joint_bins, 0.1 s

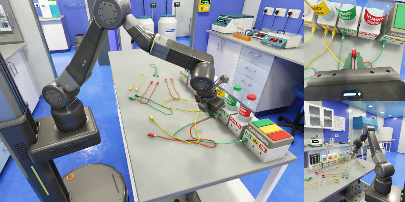R joints 35 48 62 24 51 -53, 618 -384 99, 46 6 -89, 11 -99 -1, 13. Torso joints 469. Base. Camera 125 -812 547, 37 77 -53, 90 -44 -2

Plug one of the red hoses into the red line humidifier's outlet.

125 133 125 118 120 152 0 128 128 128 128
